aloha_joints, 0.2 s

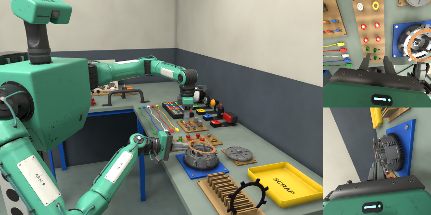R joints 36 10 -70 108 -24 -55 149, 570 155 99, 84 51 -17, -15 -9 -99, 1. L joints 91 63 -91 110 91 -90 63, 542 341 145, 0 0 -100, 27 -96 0, 40. Torso joints 641. Base. Camera 714 -749 585, -25 91 -33, 97 26 0
[1.590, 1.093, -1.581, 1.914, 1.580, -1.575, 1.096, 0.36, 0.637, 0.170, -1.217, 1.877, -0.417, -0.962, 2.607, 0.01, 0.641, 0.000, 0.000, 0.000]

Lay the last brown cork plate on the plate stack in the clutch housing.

[1.590, 1.093, -1.581, 1.913, 1.580, -1.575, 1.095, 0.36, 0.633, 0.172, -1.219, 1.872, -0.423, -0.955, 2.609, 0.00, 0.640, 0.000, 0.000, 0.000]
